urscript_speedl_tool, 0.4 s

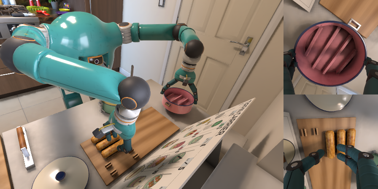R -35 409 306, -17 97 18, -65 -25 72, 27, tips 0 -23 145, 12 22 147, -12 21 146. L 229 401 585, 0 100 -1, -95 0 30, 126, tips 0 81 142, 12 -81 142, -12 -81 142. Camera 1283, 7 57 82, 99 -12 0

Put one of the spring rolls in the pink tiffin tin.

speedl(in_tool([0.000, 0.000, 0.000, 0.00, 0.00, 0.00]), a=5) # right
rq_move(200) # right
set_thumb([0.000, 0.000, 0.000]) # right
set_index([0.000, 0.000, 0.000]) # right
set_middle([0.000, 0.000, 0.000]) # right
speedl(in_tool([0.078, 0.126, -0.170, 0.00, 0.00, 0.01]), a=5) # left
rq_move(0) # left
set_thumb([0.000, 0.000, 0.000]) # left
set_index([0.000, 0.000, 0.000]) # left
set_middle([0.000, 0.000, 0.000]) # left
